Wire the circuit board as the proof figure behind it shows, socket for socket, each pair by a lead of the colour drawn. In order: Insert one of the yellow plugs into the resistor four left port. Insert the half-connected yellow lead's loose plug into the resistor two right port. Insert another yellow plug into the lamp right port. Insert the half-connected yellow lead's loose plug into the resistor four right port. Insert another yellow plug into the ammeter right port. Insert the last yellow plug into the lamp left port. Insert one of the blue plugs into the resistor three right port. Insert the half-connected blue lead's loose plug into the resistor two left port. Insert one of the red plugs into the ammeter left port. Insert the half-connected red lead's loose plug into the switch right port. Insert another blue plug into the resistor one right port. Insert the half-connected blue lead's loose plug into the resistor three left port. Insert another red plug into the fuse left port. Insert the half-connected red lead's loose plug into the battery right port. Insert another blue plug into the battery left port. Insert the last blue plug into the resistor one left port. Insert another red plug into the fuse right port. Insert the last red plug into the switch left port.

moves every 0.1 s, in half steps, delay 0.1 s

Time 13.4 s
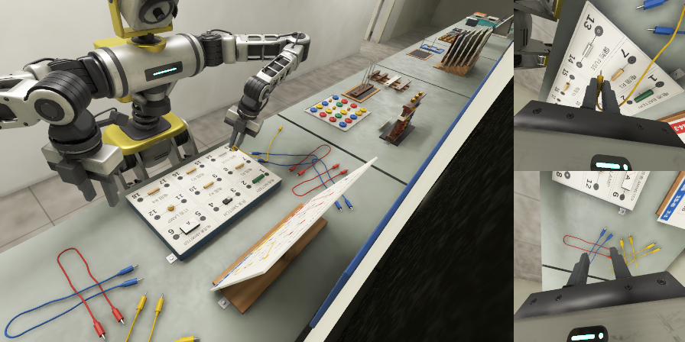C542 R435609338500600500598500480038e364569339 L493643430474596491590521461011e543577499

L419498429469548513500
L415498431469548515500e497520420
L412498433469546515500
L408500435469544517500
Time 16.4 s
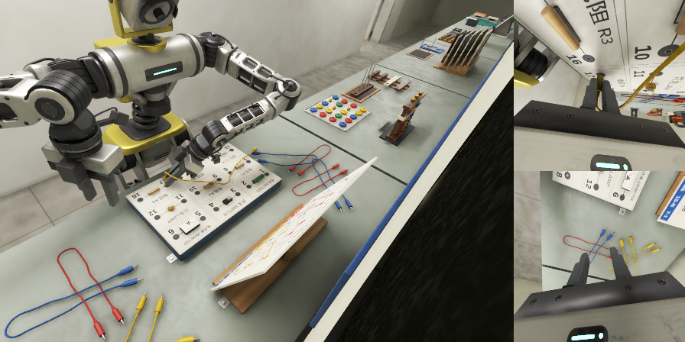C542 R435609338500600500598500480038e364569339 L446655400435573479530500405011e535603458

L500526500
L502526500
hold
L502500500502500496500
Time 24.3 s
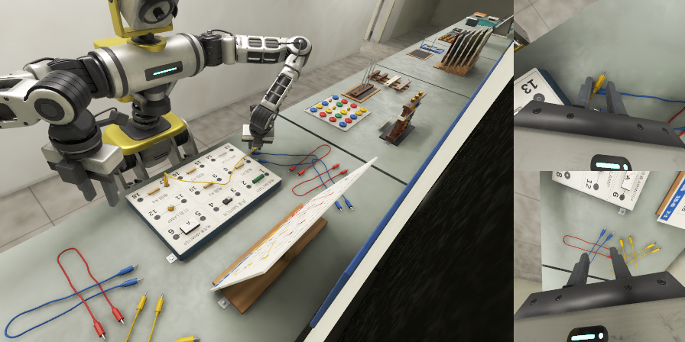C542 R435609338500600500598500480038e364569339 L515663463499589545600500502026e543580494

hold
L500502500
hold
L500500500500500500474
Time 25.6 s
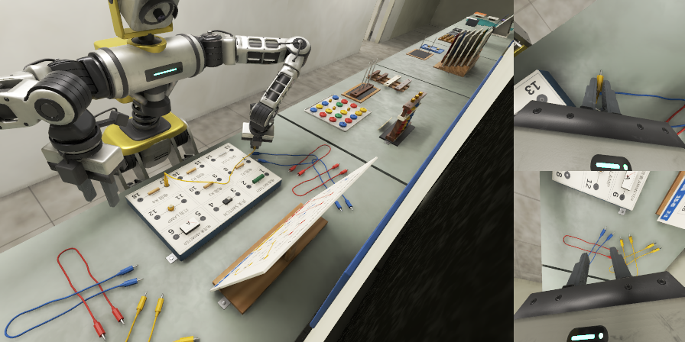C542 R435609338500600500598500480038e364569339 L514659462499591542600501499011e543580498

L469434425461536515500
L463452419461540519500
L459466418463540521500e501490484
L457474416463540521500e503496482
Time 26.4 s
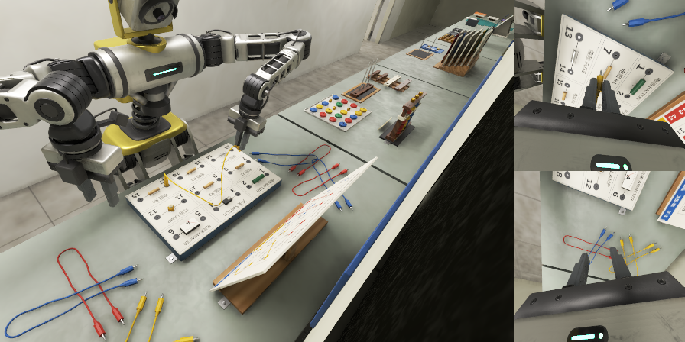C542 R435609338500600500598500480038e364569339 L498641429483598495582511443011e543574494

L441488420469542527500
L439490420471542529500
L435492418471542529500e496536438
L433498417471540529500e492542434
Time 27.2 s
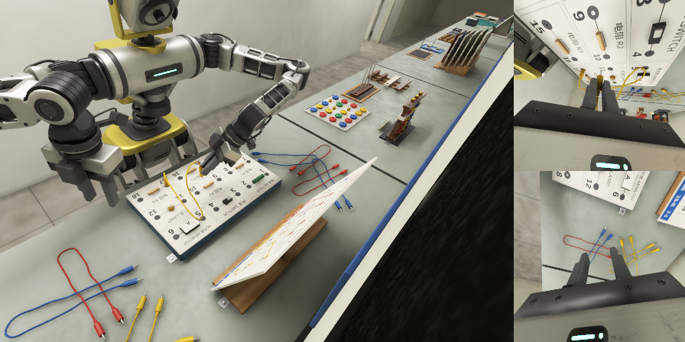C542 R435609338500600500598500480038e365570339 L472641396439576480532501405011e541593470

L500544500
L502524502
hold
hold
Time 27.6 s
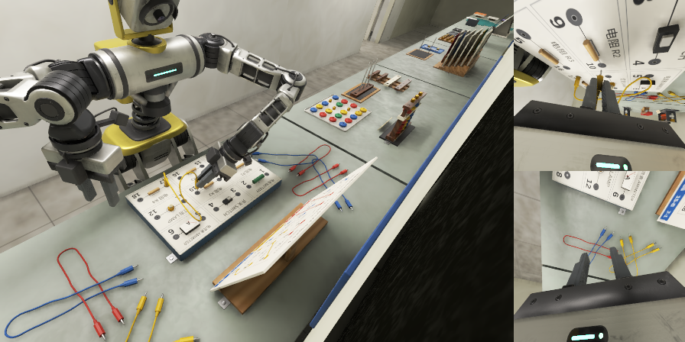C542 R435609338500600500598500480038e365570339 L471650394436574480530500405011e539599468

hold
L500502500
L498504500
L498506502
L500508502
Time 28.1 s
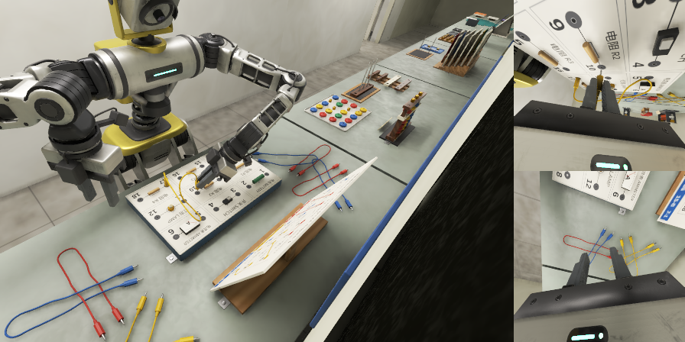C542 R435609338500600500598500480038e365570339 L471651394436574480530500405011e539599468

L500510500
L500512500
L500512500
L500512500e498498498
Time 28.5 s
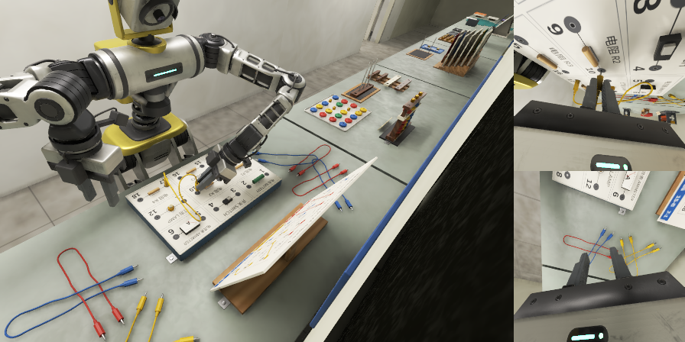C542 R435609338500600500598500480038e365570339 L470653394436574480530500405011e539601468

L500512500
L500512500
L500514500
L500516500
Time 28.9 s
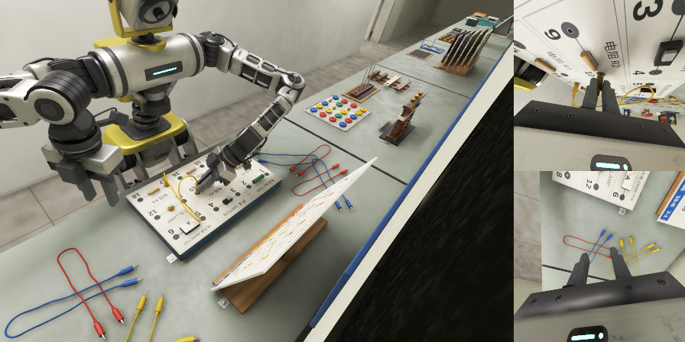C542 R435609338500600500598500480038e364569339 L470655394436574480530500405011e539601468

L500518500
L500518500
L500520500
L500526500
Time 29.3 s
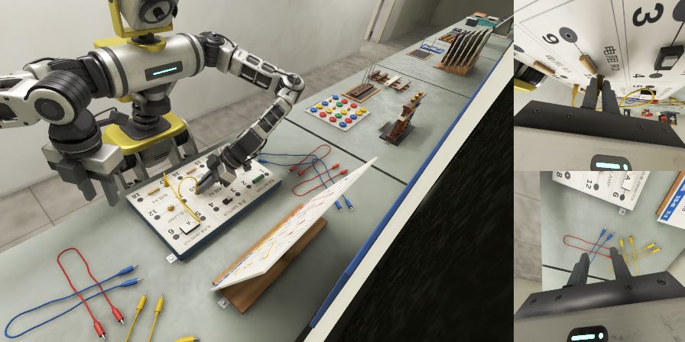C542 R435609338500600500598500480038e364569339 L471656394435574480530500405011e538602468

L500528500
L500500500502500498500
hold
hold
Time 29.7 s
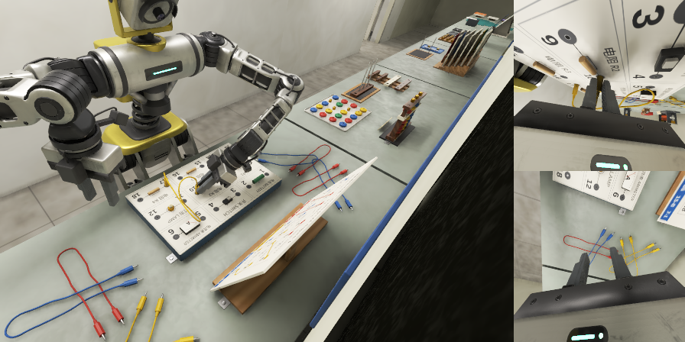C542 R435609338500600500598500480038e364569339 L470656394435573480530500404011e538603469

hold
hold
hold
L500500500500498498514
hold
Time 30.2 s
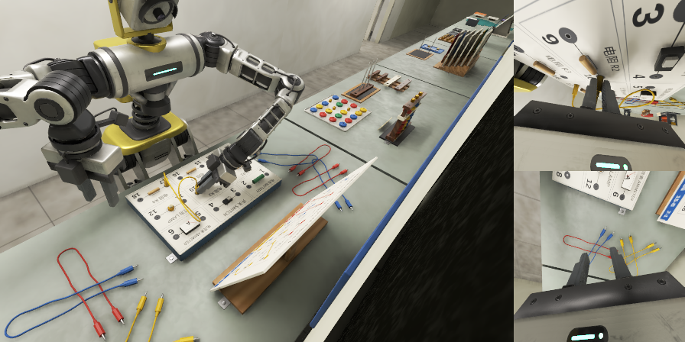C542 R435609338500600500598500480038e364569339 L470656394435574480530500404011e538602468

L500500500500500498500
hold
hold
hold
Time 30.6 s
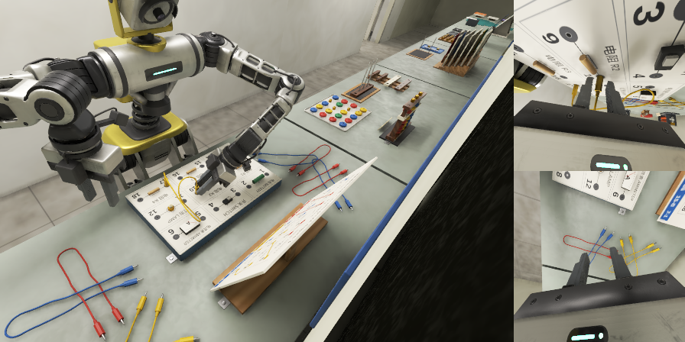C542 R435609338500600500598500480038e364569339 L470656394436574480530500405025e538602468

R507516486508506498500 L514480505
R513532472518514497500 L528456509500500498500
R518552459530522493500 L542434512504500490500
R520564449538526489500 L549426516513502478500e512424500
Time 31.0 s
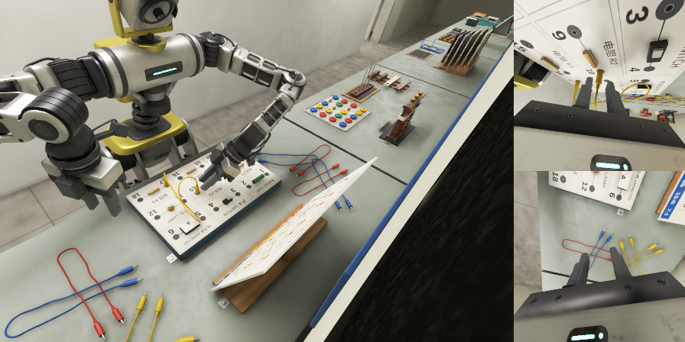C542 R437613335502600509596501473038e365570339 L474650396437575480530500405025e540599470

R520570443541528486500 L555434520519502465500
R520570445539528481500 L557450526526500457500
R518568447539528479500 L561462530528500453500
R518564449539526477500 L565464534528500451500
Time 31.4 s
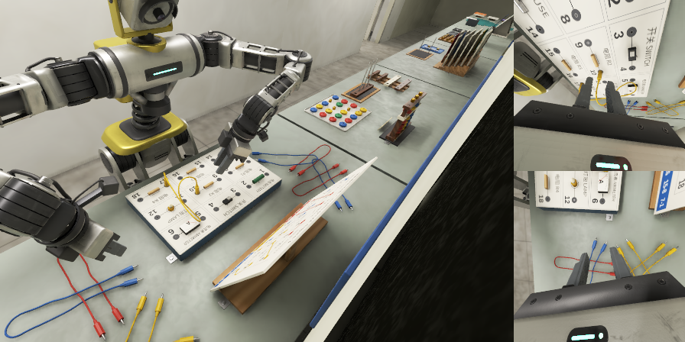C542 R441628323518591536589501454038e367575337 L486637400460591493531506405025e541582469

R518564451537526473500 L569464541526498451500
R516566453535526471500 L574462547526498451503e486430495
R516568457535524471500 L580460555526498451500e486434503
R515568461531520473500 L586458561524498453500e487442514
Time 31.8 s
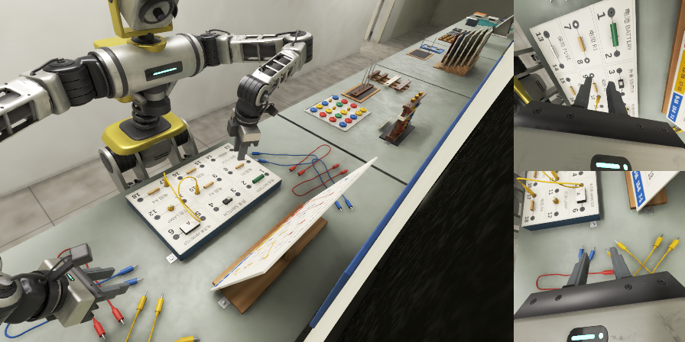C542 R445642312542573554579500439038e373582334 L502629410495599511535512407028e539568467

R515562477521516481500 L592456567522498455500
R512552490513510486500 L593454574518500457504
R508534498 L589456577513502462500e498460560
R504518500502502498500 L587458579509504468500e491454574
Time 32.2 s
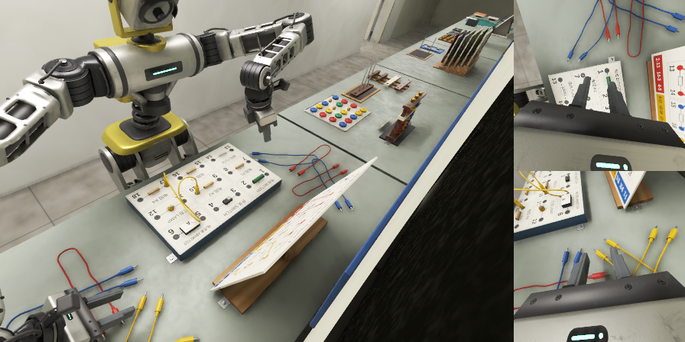C542 R447655308556557560573500431038e383593333 L521619424527593525540513409032e537557473

R502504502 L585460581505506474500e495470590
L579462581501506480505e498494604
L575466579495508486500e498514614
L567472573492512492500e494528618
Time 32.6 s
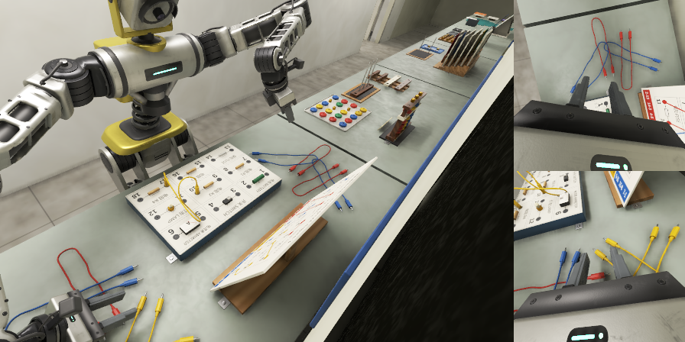C542 R448656309557557560572500431038e384595333 L538610441543587525539507408037e536551492

L552478560492512498500e490534604
L538486545492508502500e489536582
L523490527494506502500e490522552
L511496514496504502500
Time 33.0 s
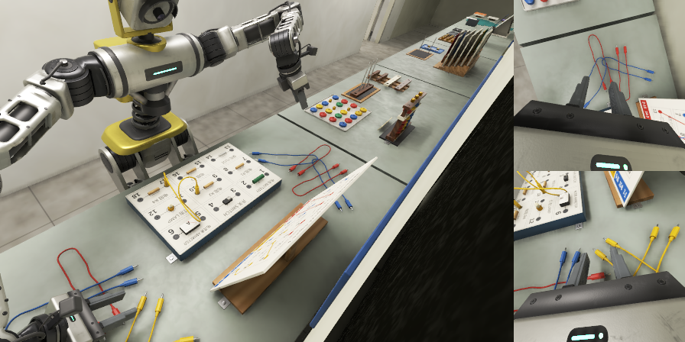C542 R448656309557557560572500431038e384594333 L549606453546587516532501405037e534558514

hold
hold
hold
R508516508498500500497
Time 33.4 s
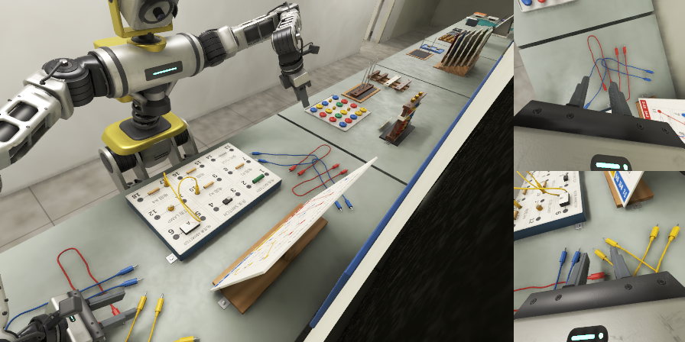C542 R448656309557557559572500431038e384594333 L550606454545588514531500405037e533560518

R515532517498502500500
R519544523
R519546521
R513536515
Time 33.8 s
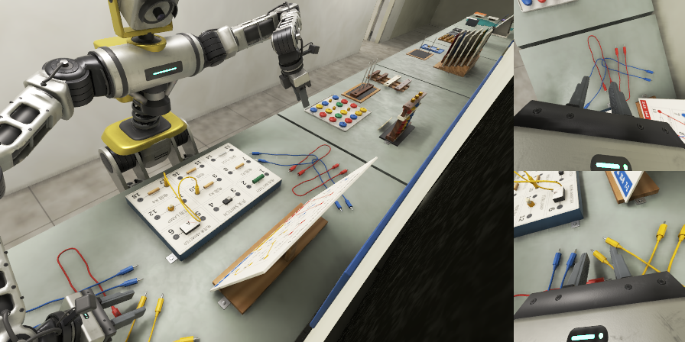C542 R451663312557557559572500430038e385596333 L549606454545588515531500405037e534560518

R508520508
R504508504
R502504502500500500465
hold
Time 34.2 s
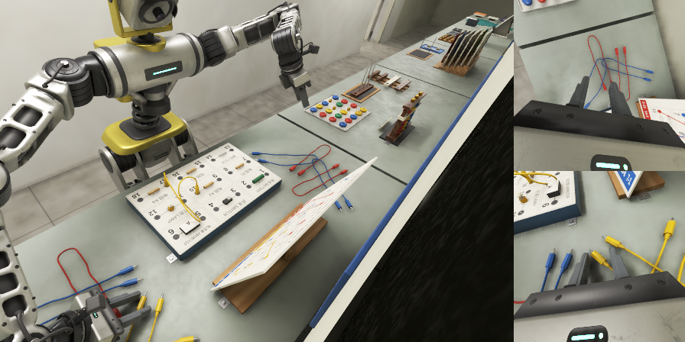C542 R452666314557557559572500431021e386599333 L549606454545588515531500405037e533560518

hold
hold
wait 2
R502478502496500506500e488470496
R502450506490498512500
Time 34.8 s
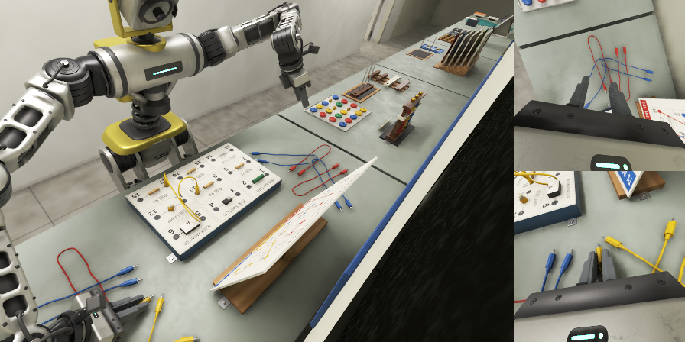C542 R452666314557558559572500430011e386599334 L549606454545588515531500405037e534560518

R503428522481494521500
R503426540473490533500
R504438552465490539500
R502456558460492541500
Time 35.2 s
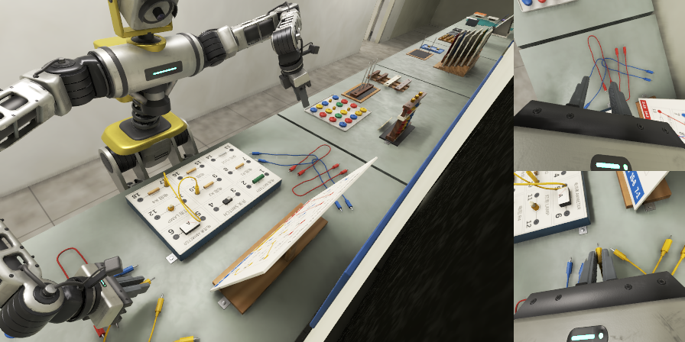C542 R453652319542576550575502434011e378585333 L549606454545588515531500405037e534559518

R500472562460494543500
R498480566458496542500
R495486570458496540500
R493488572456498540500
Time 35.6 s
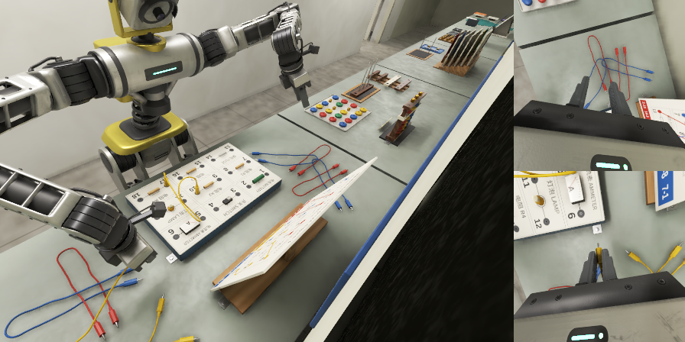C542 R453646333514596524576505436011e377575334 L549606454545588515531500405037e534559518

R491490574457500538500
R491490576455502538500
R487492578455502536500
R485492579453502534500
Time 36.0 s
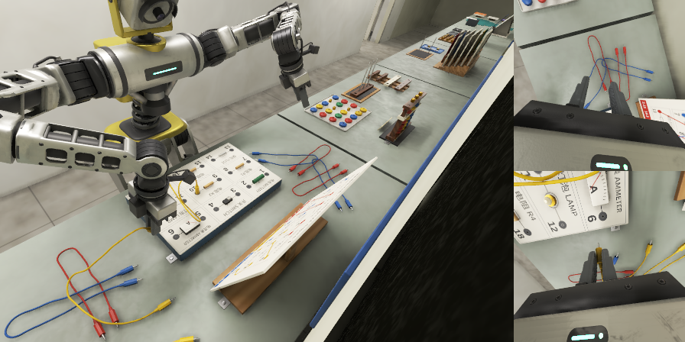C542 R451644349485599491575505434011e392565334 L549606454545588515531500405037e534559518

R481500581455502534500
R481510581459502530500
R486528562471502521500
R491542534484502511500
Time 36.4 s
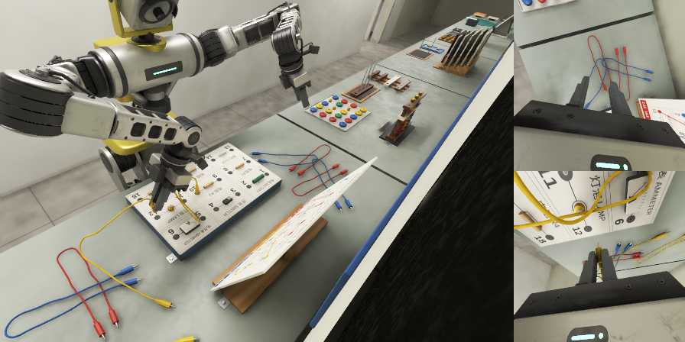C542 R447645366464585461574501433011e422559341 L550606454545588515531500405037e534559518

R496538512494502504500
R500522504
R502508500
R500502500
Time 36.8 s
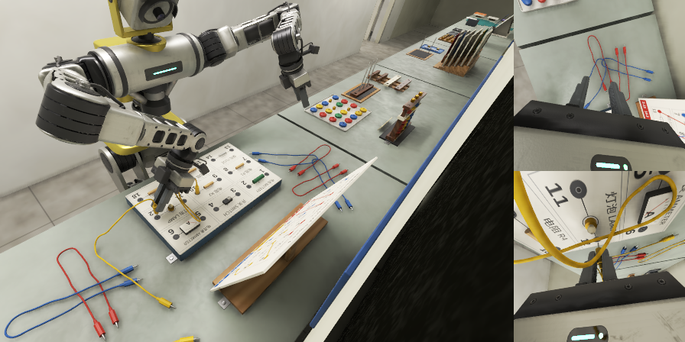C542 R447651369461582457574500432011e433564345 L549606454545588515531500405037e534559518

hold
hold
R500500500
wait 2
R500502500
R500504500
R500508500
